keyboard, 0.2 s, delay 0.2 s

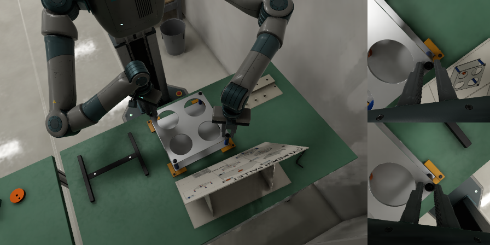R -206 912 558, 0 100 0, -90 0 44, 22. L 109 912 446, 0 100 0, 99 0 -14, 22. Base. Camera 1013, -7 87 48, 100 7 0

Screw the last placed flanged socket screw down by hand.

R> q24 L> d1 r1 q23
